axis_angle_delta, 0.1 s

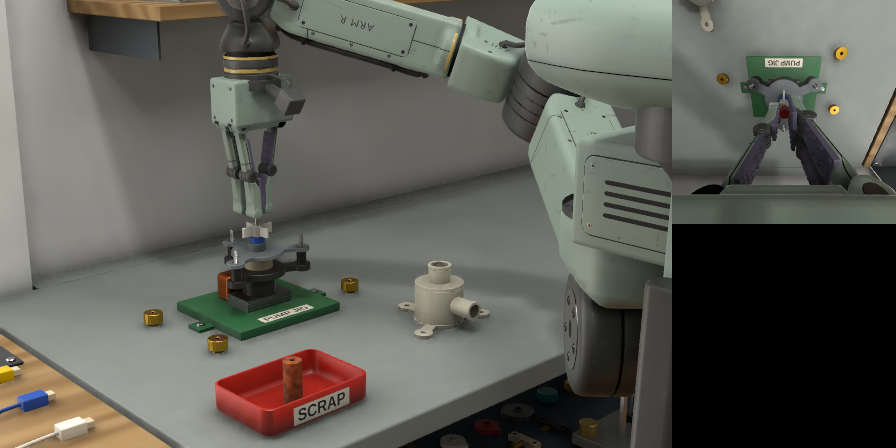R 753 1 143, 0 0 -100, 0 100 0, 11. Camera -213 703 444, 73 -63 -27, -65 -76 -1

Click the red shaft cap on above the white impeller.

position: -0.1 -0.1 -0.3; rotation: 0.84 -0.51 0.18 0.1; gripper: 0.0
